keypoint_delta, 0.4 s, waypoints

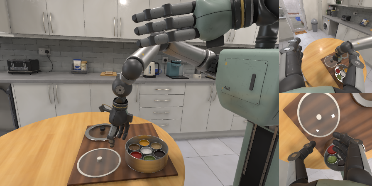R -86 363 593, -11 99 10, 34 -5 94, 47, tips 0 -37 145, 23 28 147, 0 28 147, -23 27 147. L 38 -39 376, -87 23 43, 44 0 90, 126, tips 0 76 145, 23 -74 147, 0 -74 147, -23 -74 147. Base. Camera 1249, 1 26 97, 100 -3 0

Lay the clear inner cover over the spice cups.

R455506515528499493488504475t500507500i500498500m500498499r500499501 L500500500499500500499500500 B500500500
